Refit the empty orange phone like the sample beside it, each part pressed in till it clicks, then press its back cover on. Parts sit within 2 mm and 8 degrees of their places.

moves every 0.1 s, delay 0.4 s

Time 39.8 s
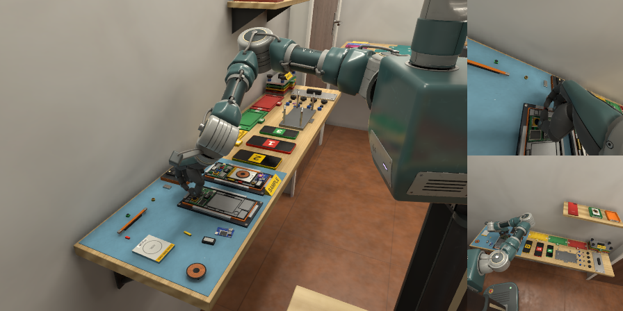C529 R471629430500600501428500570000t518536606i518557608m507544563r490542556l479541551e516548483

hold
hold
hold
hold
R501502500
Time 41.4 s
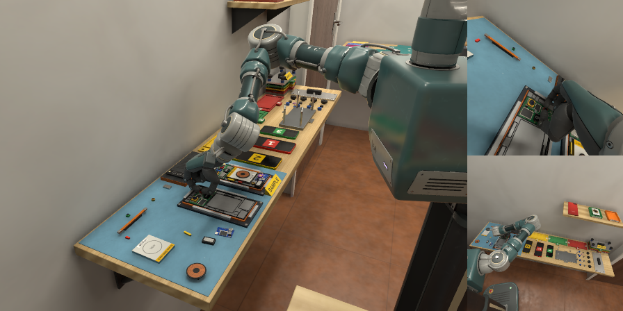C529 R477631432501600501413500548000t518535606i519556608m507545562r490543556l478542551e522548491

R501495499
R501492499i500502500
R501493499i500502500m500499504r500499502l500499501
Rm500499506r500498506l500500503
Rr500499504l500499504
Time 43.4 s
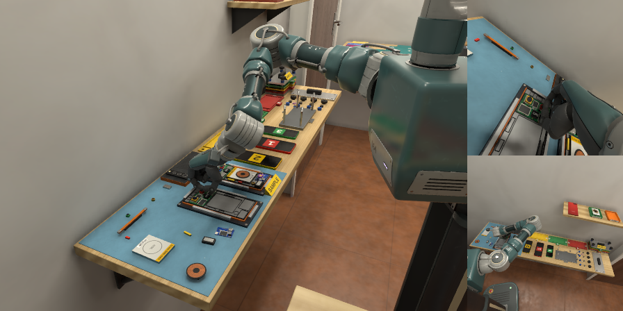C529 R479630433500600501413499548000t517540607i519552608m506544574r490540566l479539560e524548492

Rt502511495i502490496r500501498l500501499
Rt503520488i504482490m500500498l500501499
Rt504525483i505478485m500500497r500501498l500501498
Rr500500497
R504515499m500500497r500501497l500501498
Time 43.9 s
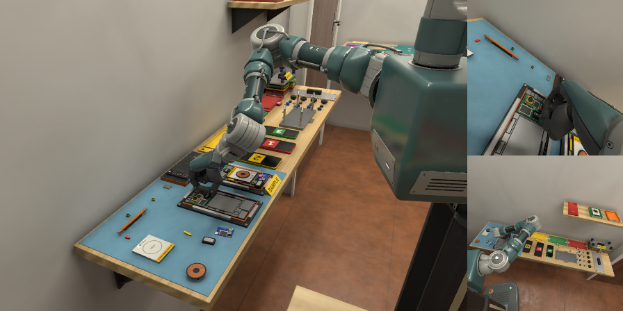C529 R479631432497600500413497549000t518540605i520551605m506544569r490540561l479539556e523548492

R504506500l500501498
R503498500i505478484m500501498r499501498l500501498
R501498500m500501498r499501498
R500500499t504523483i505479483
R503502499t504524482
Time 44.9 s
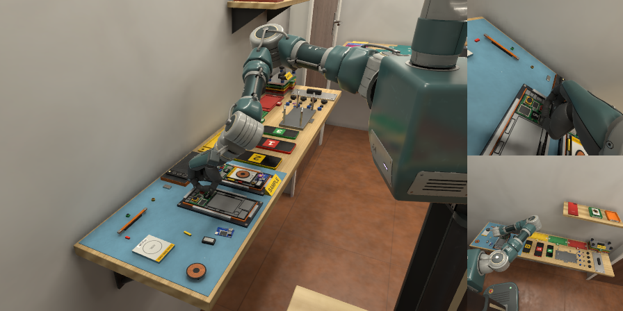C529 R479630433499600501413499548000t518541606i520550607m506545563r490542556l478542551e524548492

Rt504524483
hold
hold
R498501499500500500500
Rl500500499
Rt504524481i505479482
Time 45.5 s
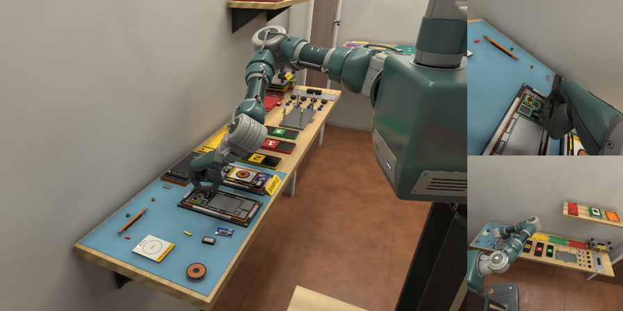C529 R479631433496600500413496549000t518541604i520551605m506545563r490542556l478542551e524550492

R502503499t505523480
Ri506480481r500501500
hold
R503500499i506479482
R505497500
R497492504500499499500t505524481
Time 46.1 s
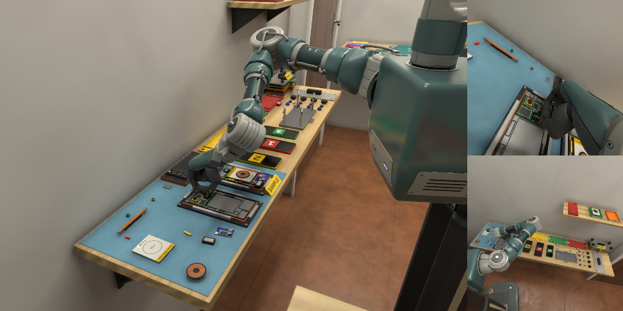C529 R478631432495600500413496549000t517541606i520550607m506545563r490543556l478542551e524550493

R483487509500499499500i506479481
R464485516500498498500i505479482e506487504
R450485522500497497500t504523482e503486501
R450488522501497497500l501500501e500490499
R461494517500497498500t504523483i505479483e498497498
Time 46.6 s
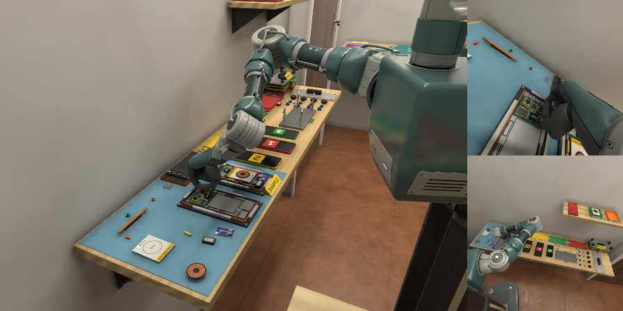C529 R477629434497600500412497548000t517542606i519551607m506545563r490543556l478542550e525549494

R478498509t504521483i505481484
Rt503516487i504485488m500501498r500501498l500501498
Rt502512490i503489491m500501497
R501500499t502510492i503491493r500501498
Rt501506495i502495496m500501498r500501498l500501498
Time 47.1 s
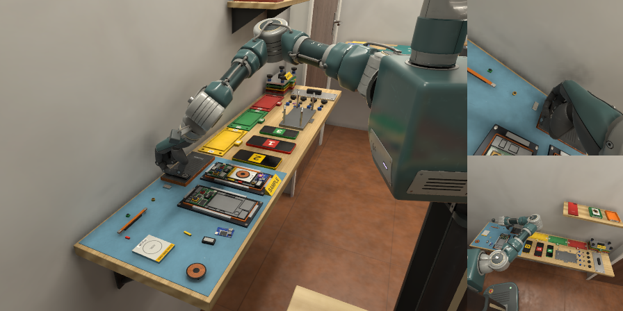C529 R455624444501600500410501544000t517542606i519551607m506545563r490543556l478542551e526544494

R500508499t500501498i501500499m500501498
R499518498501500501500t500498499i500502500m500500501r499500500l500500501
R499523499i498502501m500498504r500499503l501498504
R499522499t500499500m500498506r500498504l501498505
R500516499t501506497i501494497m500498506r500498505l501498504
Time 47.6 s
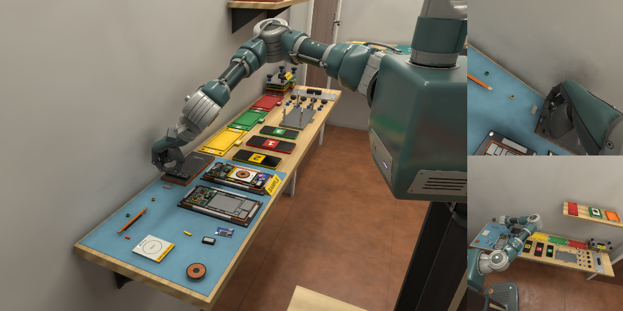C529 R455624445501600500410501544000t518541605i520551606m506546560r490544554l478543549e526544494

R501510499t503517489i503485489r500499503
R501504499t504523483i504480483m500500501r500501500l501500500
Rt503517488i503485488m500500497r500501497l500501498e499498499
Rt503513491i503489491
Rt503508494i503493494m500500497r500501498l500501498
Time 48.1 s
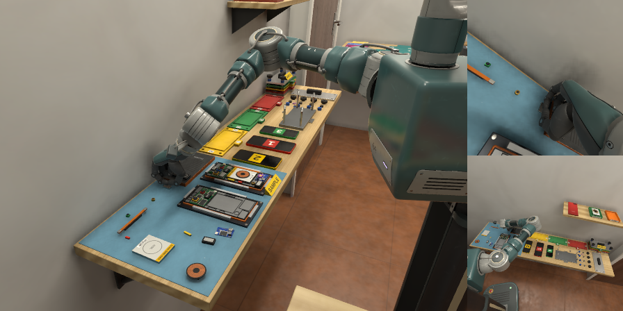C529 R454634444500600501410500544000t518540604i521551606m506544566r490542559l478541553e523550492

Rt502503497i502497497m500501497r500501498l500501498
Rt501498500i501501500r500501498
Rt501497501i501503501m500501499
Rm500500503r500499502l501499502
R501500500t500500501i500500501m500499505r500498504l501498503
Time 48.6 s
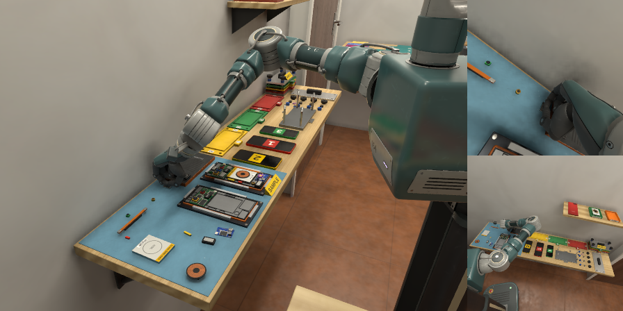C529 R454635444500600501410500544000t516541604i519551606m506544563r490543556l478542551e523549492

Rt502512494i502490494m500499505r500498504l501498504
Rt504521486i504481486l501499502
Rt504522483i505481484m500501499r500501499l500501499
Rt503518487i505485488m500500497r500501497l500501498
Rt502514490i503488492m500500497
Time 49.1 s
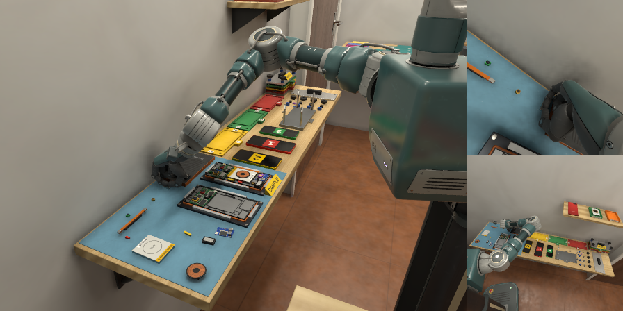C529 R454635444500600501410500544000t517538604i521553606m506544564r490542557l478541552e523549492

R501501499t502509494i503492495m500500497r500501498l500501498
R501502499t501505497i502496498m500501497r500501498
Rt500500499i501501500r499501498l500501498
Rt500498501i501503502m500501499
Rt499498501m500500503r500499502l501499502
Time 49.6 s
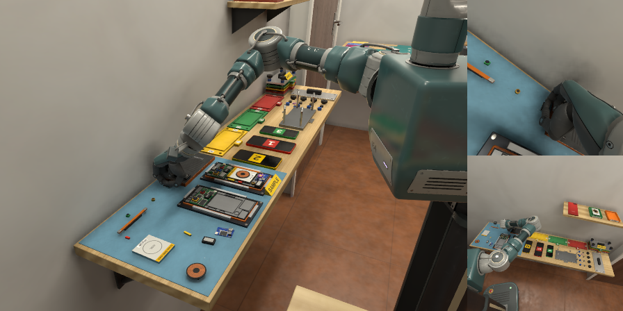C529 R454635445500600501410500544000t518541604i520551605m506544564r490542557l478541552e523549492

Rt501506497i501496499m500499505r500499504l501498504
R502501498t502516490i502487492m500499505r500499504
R504501496t505524482i504480484m500500502r500500501l500500501
R506501493t504523483m500500499r500500499l500501499
R506501493t505523483i505480484m500501498r500501498
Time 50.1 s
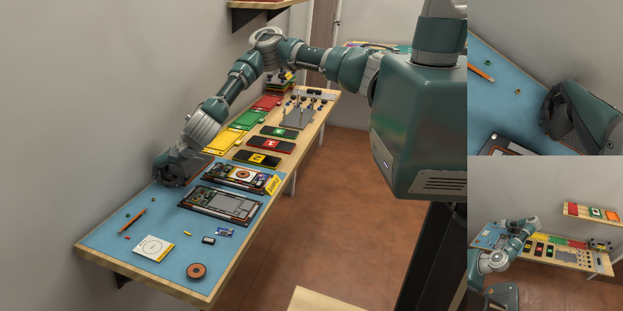C529 R454635445500600501410500544000t517539604i521552605m506545562r490543556l478542551e523550492

Rt506523483m500501498r500501498l500501499
R503502498i506479483l500500499
R502502499500500500500t506523482m500500499
Rt505522483i505480483m500500498r500500498l500500499
Rt505518487i505483487m500501497r500501498l500501498
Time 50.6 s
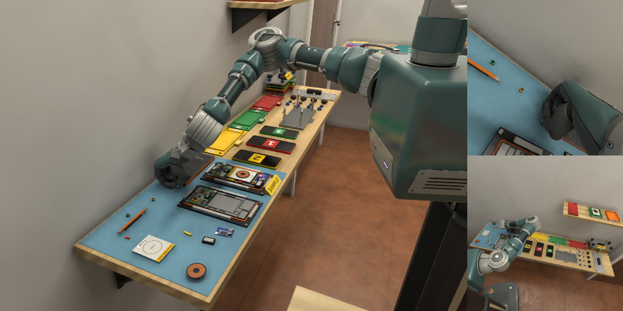C529 R455635442500600501410500544000t516542605i519551606m506545564r490543557l478542552e523550491

R501499499500500500500t504514490i504487491r500501498
Rt503509494i503491494m500501497r500501498l500501498
Rt502505496i502495497r499501498
Rt501500499i501500500m500501498l500501499
Rt501499500i500501501m500499502r500500501l501499501
R501500498i499502501m500498505r500499503l501498503
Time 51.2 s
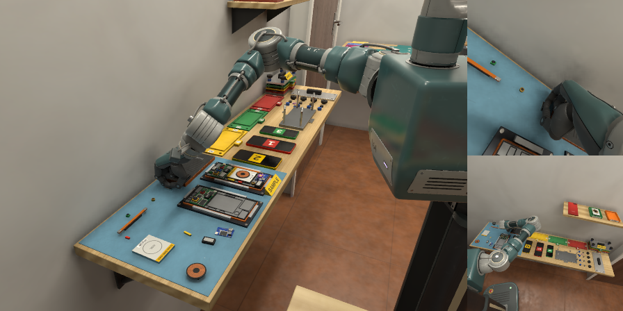C529 R455635442499600500410499544000t516542605i519551606m506546561r490544555l477543550e523550492

R503501497t501499500m500498506r500498505l502498504
R503501496m500499505l501499504
R503500497t502509495i501492495m500499504r500499504l501499503
R501497498t503518487i503484488m500500502r500500502
R501492499500500499500t504521484i505482485m500500498r500501498l500500499
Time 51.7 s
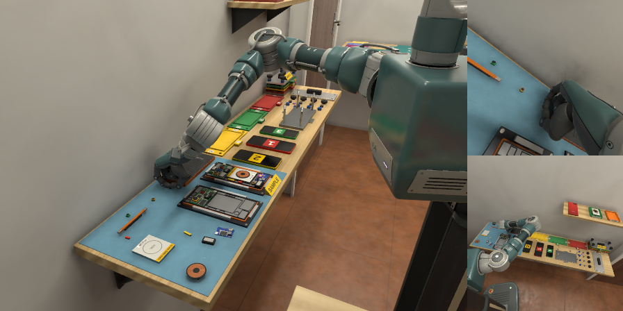C529 R455635442499600500410499544000t517540605i520552607m507545562r490543555l478542550e523550492

R501486499500501500500t503517488i505486489l500501498
R501481497500504500500t502513491i503489492m500500497
R499477496500506500500t501508494i502493495m500500497r500501498l500501498
R496476496500507500500t501503497i502498498r500501498l500501498e496486494
R495481498500505500500t500498500i501502501m500501497r500501498e496489494
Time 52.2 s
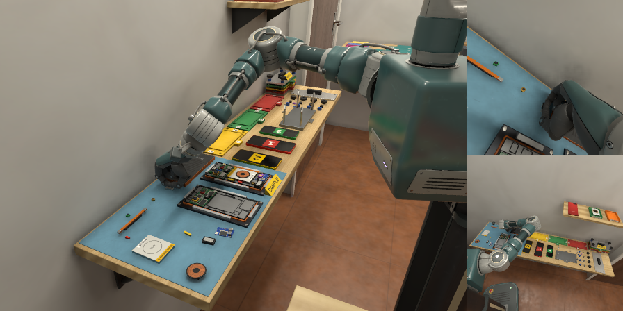C529 R456633441500600500410500544000t518541604i520551606m507544565r490542558l478541553e523549492

R497489498500503500500i501503502m500501500
Rm500500503r500499502l501499502
Rt500503499i500497499m500499505r500498504l501498503
Rt502514492i502487491m500499504l501499503
Rt500500502i499500501m500499510r500498509l501498508
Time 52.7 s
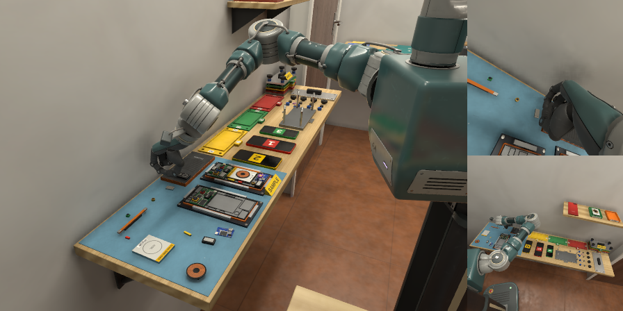C529 R454623440500600500414500552000t518540604i521552606m507545561r490544555l478542550e522544490

R500500499
Rt500499502i500503502l500499505
Rt500498500i500501500
Rt502509493i502490493m500500498r500500498l500500498
Rt503519486i504482485m500500497r500500497
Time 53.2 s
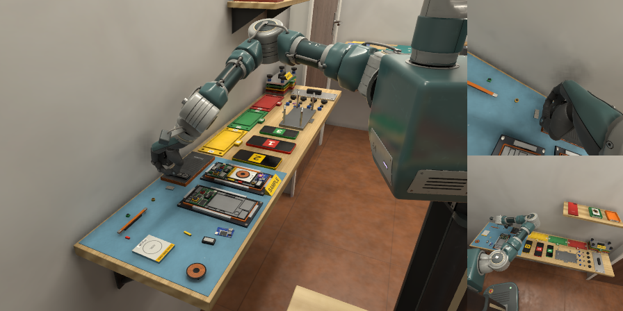C529 R454623440500600500415500552000t517541605i519552607m507543570r490541563l479539557e522544490

Rt504522483i505480483m500500497r500500497l501500497
R501499499500499500500t504519485i505483485m500500498r500500498
R501502499500490500500t502512491i503489491
R500505500501480500500t500497499i500505499m500500502r500500502l500500501
R501509501501483500500t499484502i498518502l500500502
